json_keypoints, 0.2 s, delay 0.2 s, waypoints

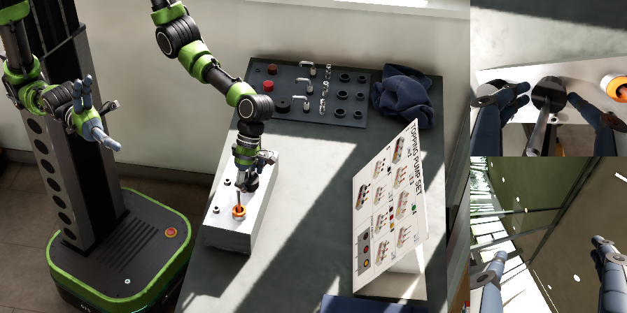R 491 -375 628, 68 -24 69, -65 24 72, 126, tips 0 -75 146, 12 74 147, -12 74 147. L 604 13 141, -1 14 -99, 9 -99 -14, 58, tips 0 38 145, 12 -36 146, -12 -37 147. Base. Camera 1312 -1075 1551, -40 58 -71, 84 55 -3
{"right": {"points": [409.5, -345.8, 545.0, 538.4, -392.4, 575.8, 443.2, -357.5, 680.9], "thumb": [0.0, -74.9, 145.6], "index": [11.5, 73.7, 146.7], "middle": [-11.5, 73.7, 146.7]}, "left": {"points": [605.4, -4.0, 259.8, 607.5, -25.8, 135.6, 600.8, 50.9, 146.3], "thumb": [0.0, 38.0, 145.0], "index": [11.5, -36.4, 146.2], "middle": [-11.5, -37.2, 146.9]}, "base": [0.0, 0.0, 0.000]}

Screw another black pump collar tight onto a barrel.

{"right": {"points": [409.0, -346.2, 545.3, 538.1, -392.5, 575.7, 443.0, -357.9, 681.1], "thumb": [0.0, -74.8, 145.6], "index": [11.5, 73.6, 146.8], "middle": [-11.5, 73.6, 146.8]}, "left": {"points": [618.9, 4.7, 260.1, 640.0, -7.6, 136.4, 573.8, 31.5, 145.4], "thumb": [0.0, 37.3, 145.1], "index": [11.5, -36.7, 146.2], "middle": [-11.5, -36.2, 146.0]}, "base": [0.1, -0.3, 0.000]}
